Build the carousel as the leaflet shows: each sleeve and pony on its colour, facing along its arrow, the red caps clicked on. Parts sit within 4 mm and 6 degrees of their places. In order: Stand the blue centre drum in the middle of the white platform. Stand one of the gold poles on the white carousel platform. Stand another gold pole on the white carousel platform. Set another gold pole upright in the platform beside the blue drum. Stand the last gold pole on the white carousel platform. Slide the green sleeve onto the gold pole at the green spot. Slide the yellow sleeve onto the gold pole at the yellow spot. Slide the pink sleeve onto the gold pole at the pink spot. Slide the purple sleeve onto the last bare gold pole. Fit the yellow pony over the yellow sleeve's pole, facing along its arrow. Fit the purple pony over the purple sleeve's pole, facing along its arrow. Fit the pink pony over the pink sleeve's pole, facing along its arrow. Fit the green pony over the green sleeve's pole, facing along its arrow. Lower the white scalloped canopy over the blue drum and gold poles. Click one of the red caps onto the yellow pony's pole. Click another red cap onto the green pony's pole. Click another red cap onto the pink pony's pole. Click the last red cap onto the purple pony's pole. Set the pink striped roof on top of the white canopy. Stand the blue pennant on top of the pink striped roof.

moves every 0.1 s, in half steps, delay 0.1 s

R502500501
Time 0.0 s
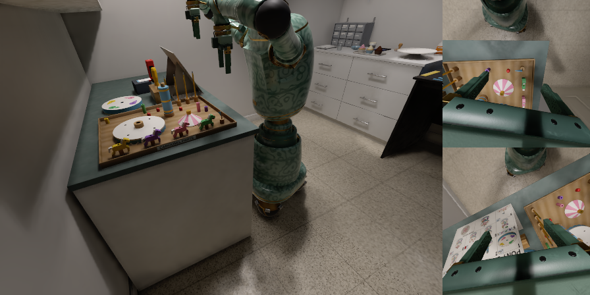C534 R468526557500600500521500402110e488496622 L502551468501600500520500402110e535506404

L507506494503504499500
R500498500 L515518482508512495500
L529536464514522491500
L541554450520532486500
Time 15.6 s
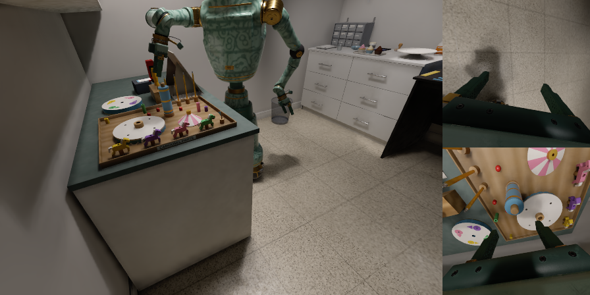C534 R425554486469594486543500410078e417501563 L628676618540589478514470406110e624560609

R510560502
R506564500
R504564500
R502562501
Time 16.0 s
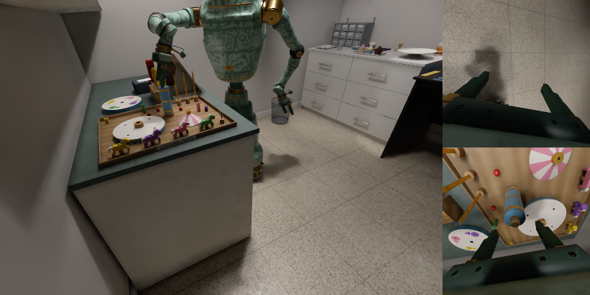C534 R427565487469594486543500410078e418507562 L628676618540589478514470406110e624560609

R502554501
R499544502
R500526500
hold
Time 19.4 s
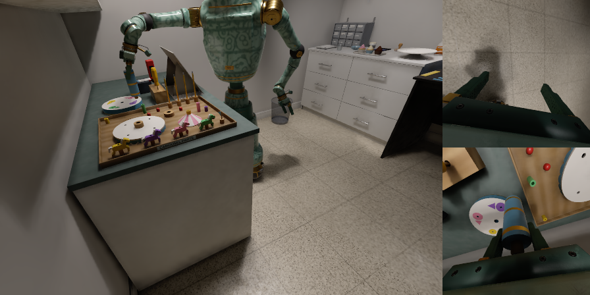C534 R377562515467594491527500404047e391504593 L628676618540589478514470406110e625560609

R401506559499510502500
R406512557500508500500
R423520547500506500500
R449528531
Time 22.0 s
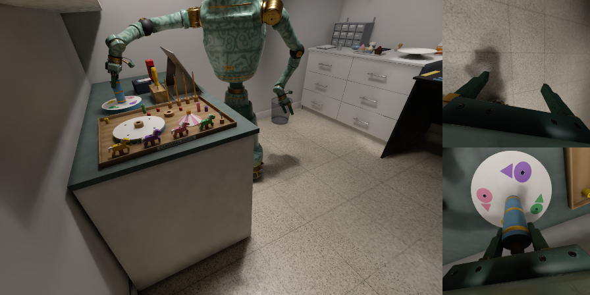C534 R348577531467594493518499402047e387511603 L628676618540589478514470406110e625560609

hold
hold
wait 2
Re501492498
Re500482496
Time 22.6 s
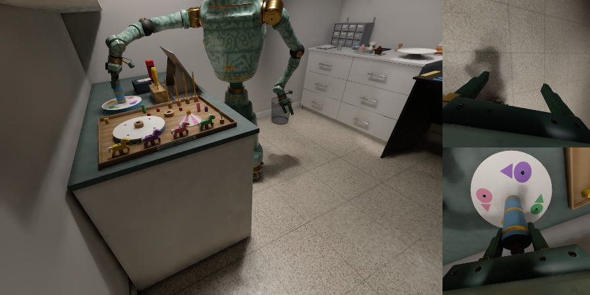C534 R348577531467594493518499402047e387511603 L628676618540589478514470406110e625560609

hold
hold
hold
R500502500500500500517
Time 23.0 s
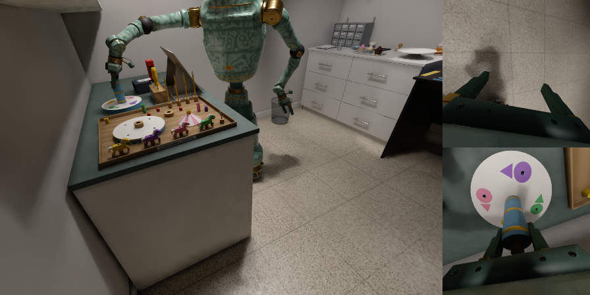C534 R348577531467594493518499402047e387509602 L628676618540589478514470406110e625560609

hold
hold
hold
hold
R499486502
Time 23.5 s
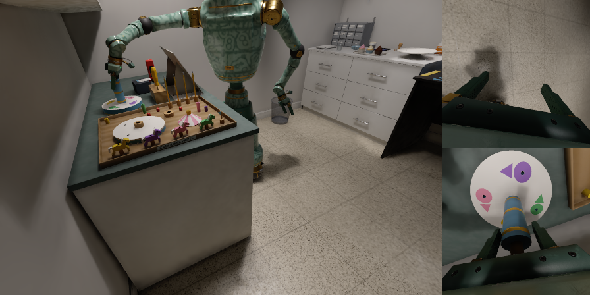C534 R348578531467594493518499402064e387509602 L628676618540589478514470406110e625560609

R499466502
R502448501
R502442501
R502438501
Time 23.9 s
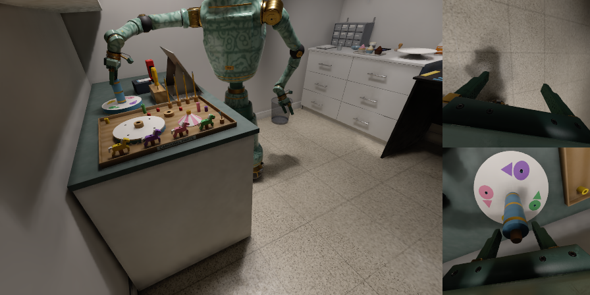C534 R348570531467594493518499402064e387506603 L628676618540589478514470406110e625560609

R503436499
R529442492499498502500
R565450483500494504500
R594466475500492506500
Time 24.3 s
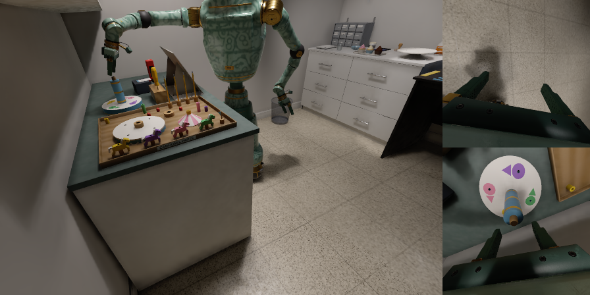C534 R352558530466594492519499402064e387501605 L628676618540589478514470406110e625560609

R609482471499490508500
R616496469499488508500
R619502468498486510500
R619506468498486510500
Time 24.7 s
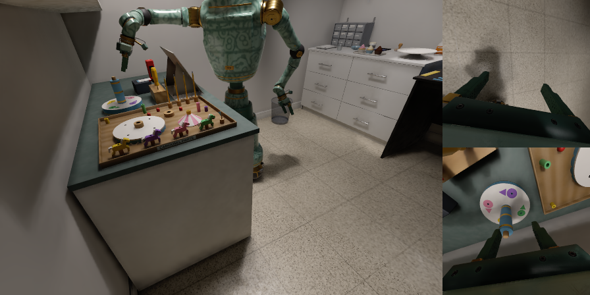C534 R377554524460591488528500404064e388497602 L628676618540589478514470406110e625560609

R619506468498486510500
R619504468496486509500
R618504470496486509500
R615504471497488507500
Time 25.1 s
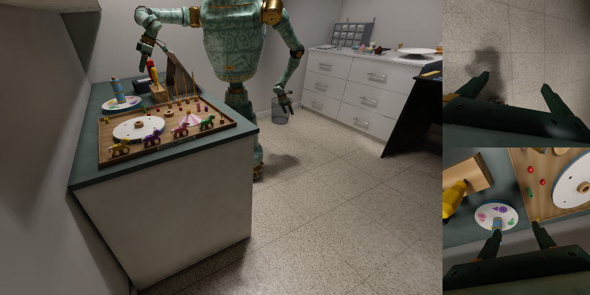C534 R399555518455588482536500407064e391496594 L628676618540589478514470406110e625560609

R613504472497490507500
R593504477498492506500
R569502483e535484456
R539500490
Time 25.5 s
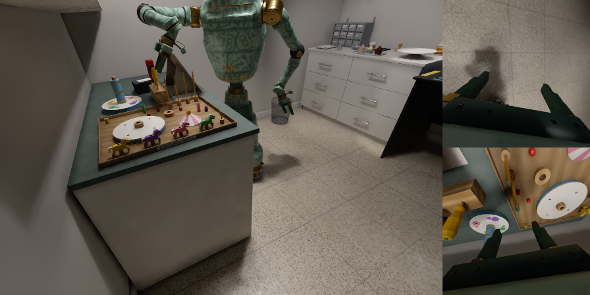C534 R421556513452585478543500409064e401494578 L628676618540589478514470406110e625560609

hold
R502502501
hold
R500500500500498500492
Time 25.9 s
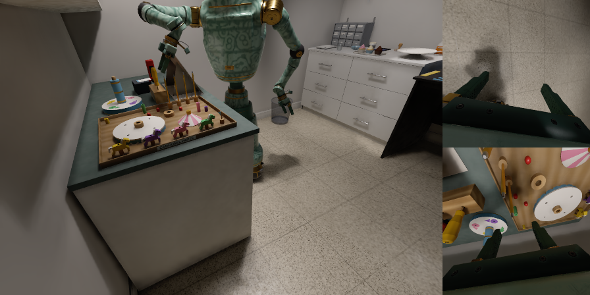C534 R423557512452585478542500409064e402493577 L628676618540589478514470406110e624560609

R499514502
R498536506
R495554507498500499492e502516494
R499558504e502516494
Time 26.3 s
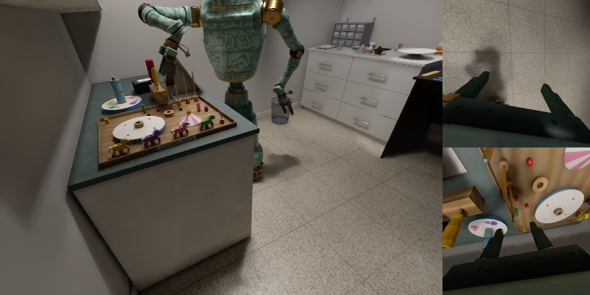C534 R423561513452585477543500410048e402495577 L628676618540589478514470406110e624560609

R499556502500500500492
R500550500
R499534502500500500492
hold
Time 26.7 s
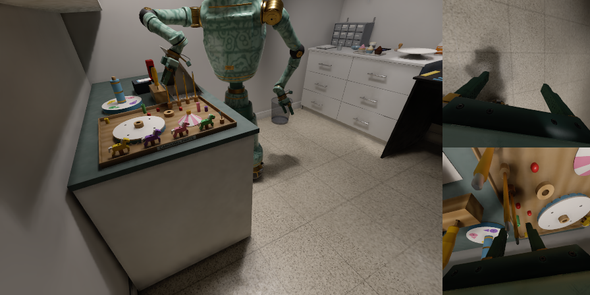C534 R423573513452585478543500410032e403499575 L628676618540589478514470406110e625560609

R502502501
hold
R500500500500500500497
hold
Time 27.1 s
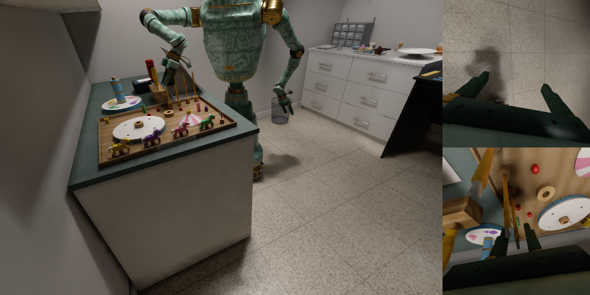C534 R423574513452585477543500410029e403501575 L628676618540589478514470406110e625560609

R500498500500500500497
hold
R500498500500500500497
hold
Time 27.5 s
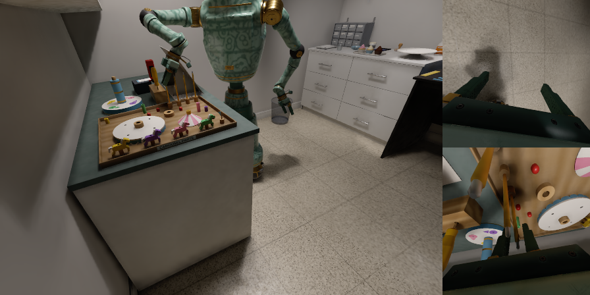C534 R423574513452585477543500410023e403500575 L628676618540589478514470406110e624560609

R499500502500500500497
hold
R500500500500500500497
hold
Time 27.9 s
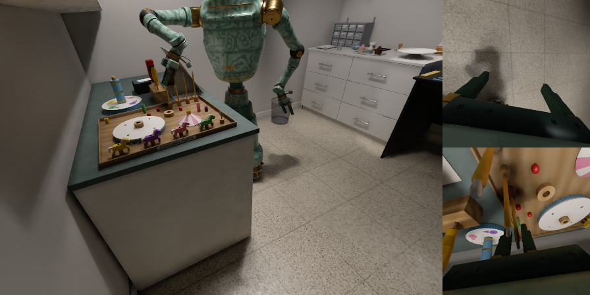C534 R423574513452585477543500410017e403500575 L628676618540589478514470406110e624560609

R502498501500500500497
hold
R500498500500500500497
R500500500
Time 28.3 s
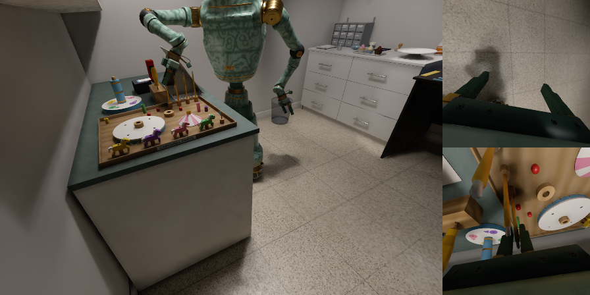C534 R423573513452585477543500410011e403500575 L628676618540589478514470406110e624560609

R500500500500500500497
hold
R499500502500500500497
hold
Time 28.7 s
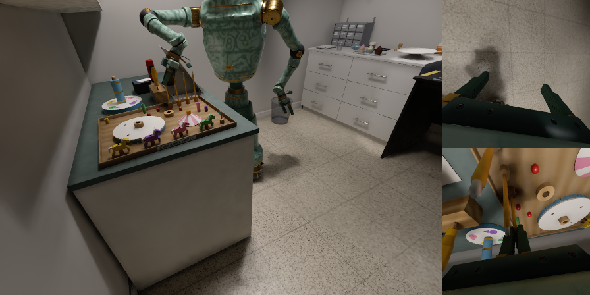C534 R423573513452585477543500410007e403500575 L628676618540589478514470406110e625560609

hold
R500486500
R500466500
R495452502
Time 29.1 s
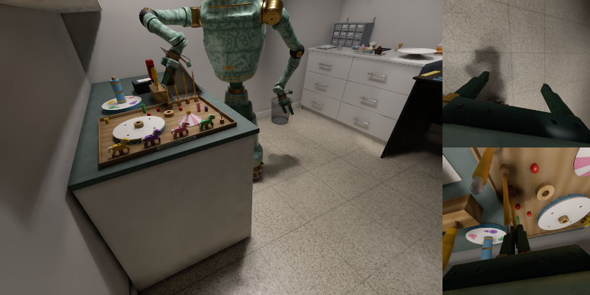C534 R423572513452585477543500410007e403500575 L628676618540589478514470406110e625560609

R488448504
R458452503
R421460503
R394470501
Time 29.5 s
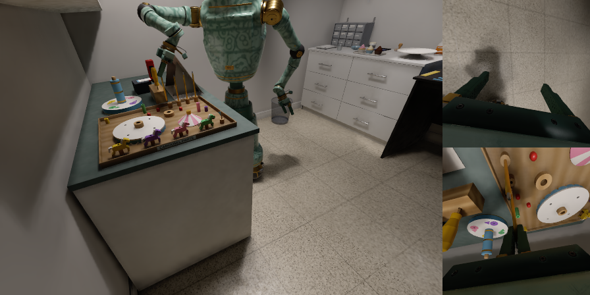C534 R417562513452585477543500410007e400494579 L628676618540589478514470406110e624560609

R383474496
R382478493
R381482495
R381484502
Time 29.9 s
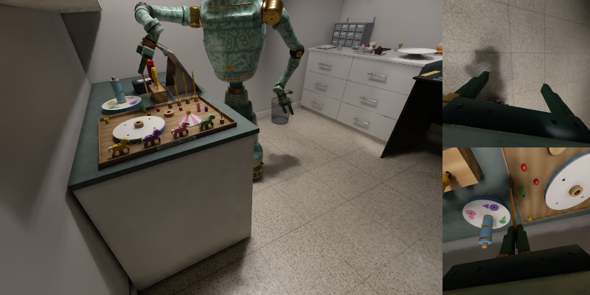C534 R390556512452585477543500410007e393493591 L628676618540589478514470406110e624560609

R380486508
R381490512
R381494517
R382500519
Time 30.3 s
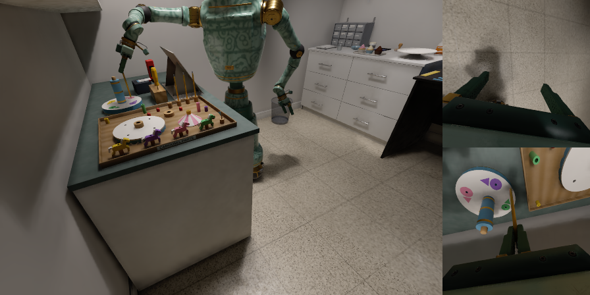C534 R368555514453585477543500410007e390494597 L628676618540589478514470406110e624560609

R381506521499500502500
R391516534
R401526553
R420534571497500501500
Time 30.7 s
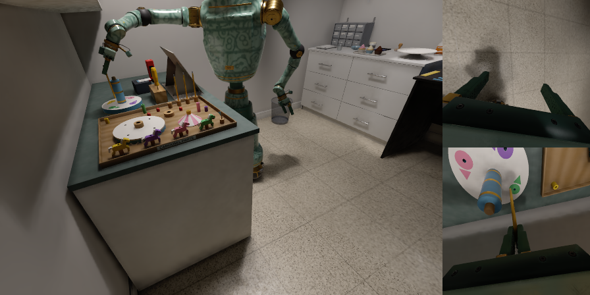C534 R345557519452585477543500410007e388498601 L628676618540589478514470406110e625560609

R431536585
R450530575
R467522556
R484510530
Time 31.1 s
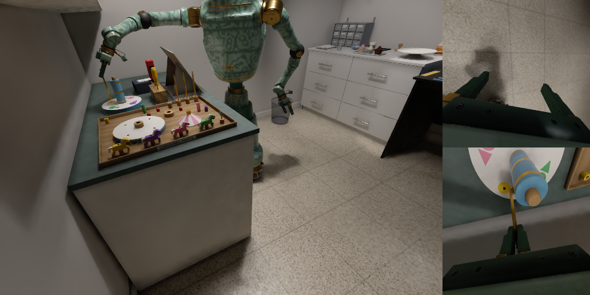C534 R332564534452584476543499410007e385502613 L628676619540589478514470406110e624560609

R495504513
hold
hold
R498506499
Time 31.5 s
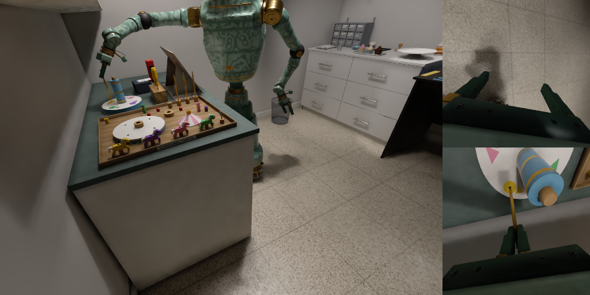C534 R330565537452584476543499410007e384503616 L628676618540589478514470406110e625560609

R498512499502500501500
R498514499
R500510500
R500508500
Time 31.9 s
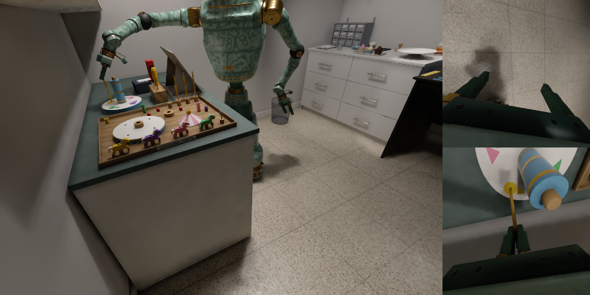C534 R330567537452584477543500410007e384503615 L628676618540589478514470406110e624560609

R500508500
R500506500
hold
hold
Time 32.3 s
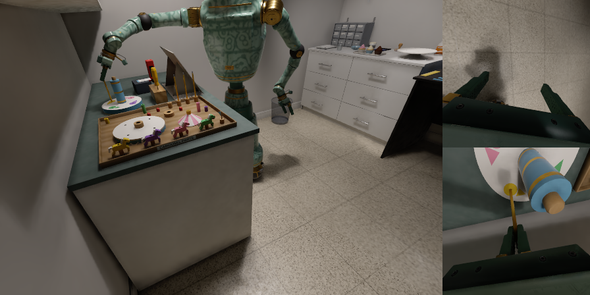C534 R330569537452584477543500410007e384504614 L628676618540589478514470406110e625560609

hold
R500506500
R500516500
R500526500
R500530500
R500522500
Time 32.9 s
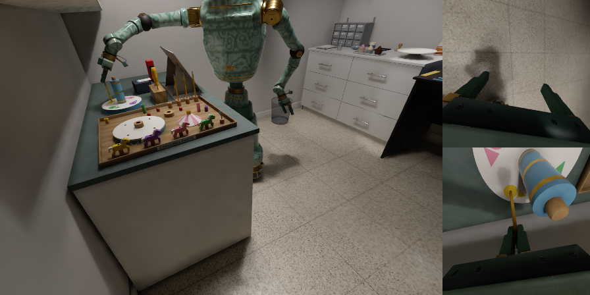C534 R330572537452584477543500410007e385505614 L628676618540589478514470406110e625560609

hold
R501504503
hold
R499504502500502500517
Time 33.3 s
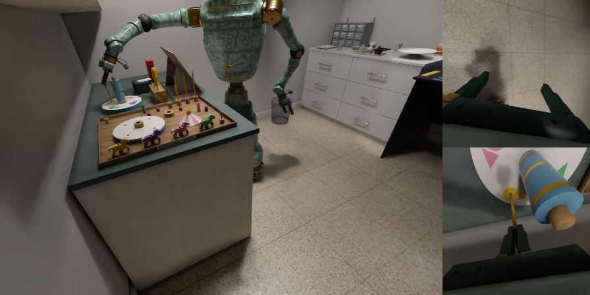C534 R330574537451584476543500410007e385506613 L628676619540589478514470406110e624560609

R500502500500500500500
R499496497
R500476500
R502458501
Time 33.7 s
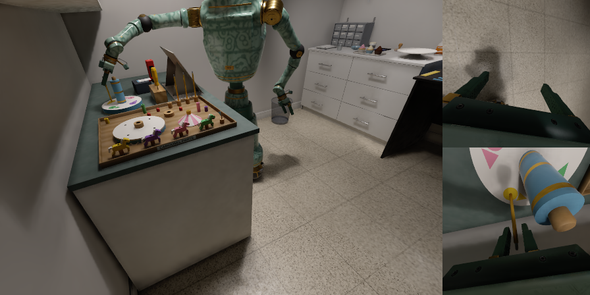C534 R330574536451584476543500410024e385506613 L628676618540589478514470406110e624560609

R500444500
R503442499
R507438499
R520436497
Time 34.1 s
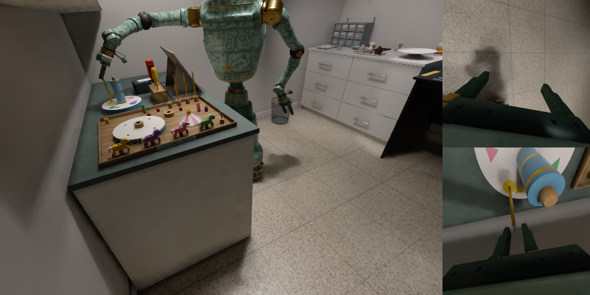C534 R330564536451584476543500410024e384503615 L628676618540589478514470406110e625560609

R556448490
R591464483
R613482476
R619494477
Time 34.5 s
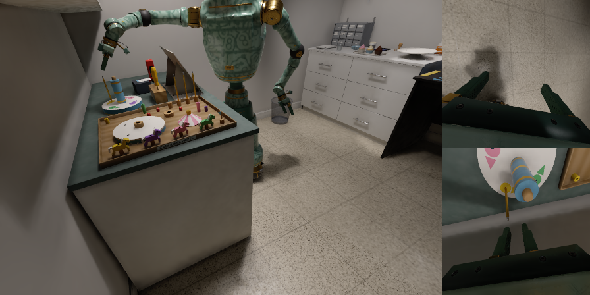C534 R340553535451584476544500410024e384499618 L628676619540589478514470406110e624560609

R621504478
R621506478501500498500
R622506476
R624506477
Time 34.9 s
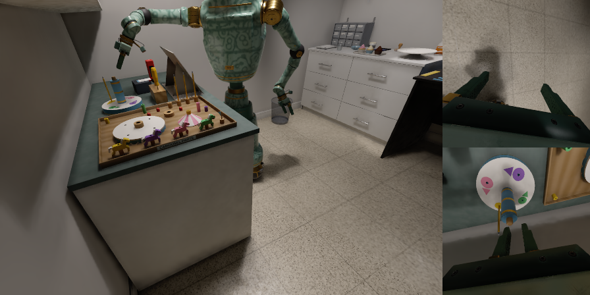C534 R368553530451584476543500410024e385497613 L628676618540589478514470406110e624560609

R624506477e515482441
R621508478
R621506478501500498500
R621506478
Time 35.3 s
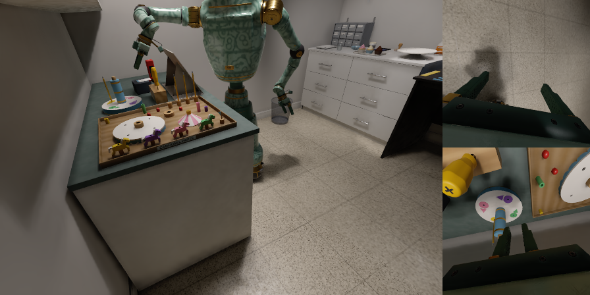C534 R390554526451584476543500410024e387494604 L628676618540589478514470406110e624560609

R621506478
R619506479
R616506480
R611504480
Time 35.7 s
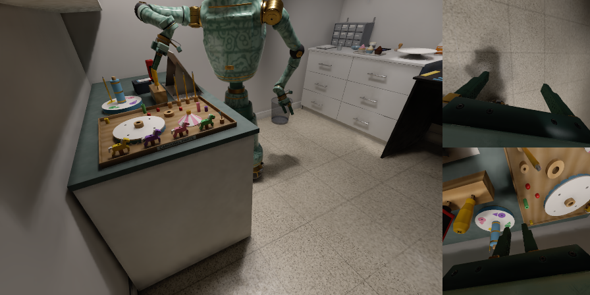C534 R415555522451584477543500410024e395492588 L628676618540589478514470406110e624560609

R588504484501500498500
R560502490
R530502495
hold
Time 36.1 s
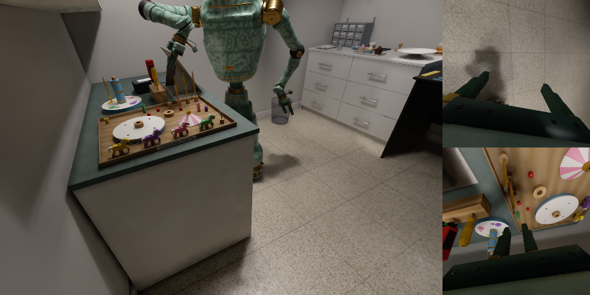C534 R434556518452585477543500410024e405491574 L628676618540589478514470406110e624560609

hold
hold
hold
R499520504500500500506
R498544506
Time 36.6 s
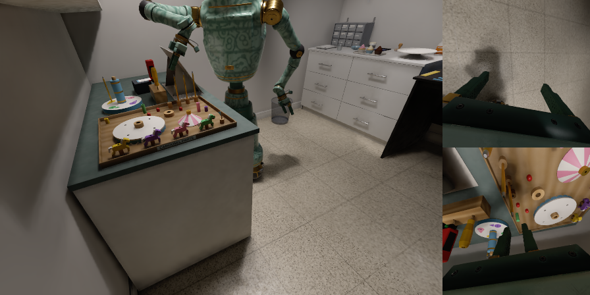C534 R435557518452585477543500410024e405492574 L628676618540589478514470406110e624560609

R497558503e503516493
R497560501e509514489
R500554500
R502546501
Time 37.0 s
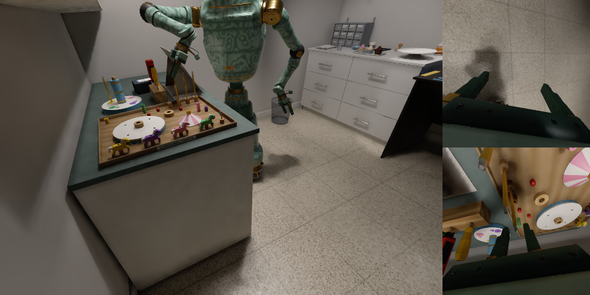C534 R434567519452585477543500410030e406495572 L628676618540589478514470406110e625560609

R501528503
hold
hold
R500498500
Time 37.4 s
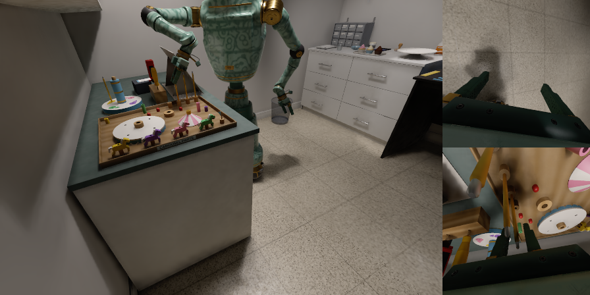C534 R434573519452585477543500410030e407498571 L628676618540589478514470406110e624560609

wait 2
R500500500500500500497
hold
R500500500500500500497
R499498502500500500497
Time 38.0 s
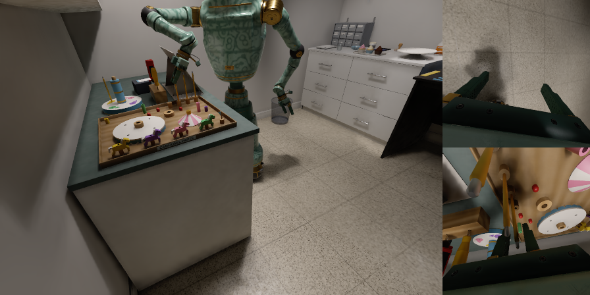C534 R434573519452585477543500410027e407498571 L628676618540589478514470406110e624560609

R499498502500500500497
R500498500500500500497
R500500500500500500497
R500500500500500500497
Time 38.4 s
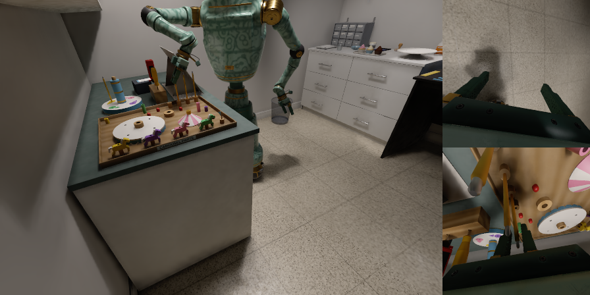C534 R434573519452585477543500410021e407498571 L628676618540589478514470406110e624560609

R500500500500500500497
R500498500500500500497
R502498501500500500497
R500500500500500500497
